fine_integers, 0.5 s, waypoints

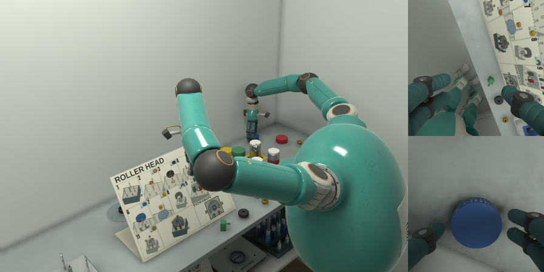R 512 -543 31, -3 0 -100, -17 99 0, 70, tips 0 -44 145, 12 43 147, -12 43 147. L 377 266 341, 0 1 -100, 72 -69 0, 56, tips 0 37 145, 12 -36 146, -12 -36 146. Base. Camera -179 1151 979, 44 -77 -46, -88 -48 -4
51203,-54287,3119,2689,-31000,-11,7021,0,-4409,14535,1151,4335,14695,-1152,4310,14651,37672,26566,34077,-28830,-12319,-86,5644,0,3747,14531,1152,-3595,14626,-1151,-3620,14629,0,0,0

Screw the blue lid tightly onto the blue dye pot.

51207,-54318,2111,2680,-31026,2,3387,0,-1263,13911,1152,1544,14274,-1152,1621,14228,37627,26568,34124,-28835,-12323,-95,5661,0,3773,14534,1151,-3628,14630,-1152,-3601,14633,3,6,-1
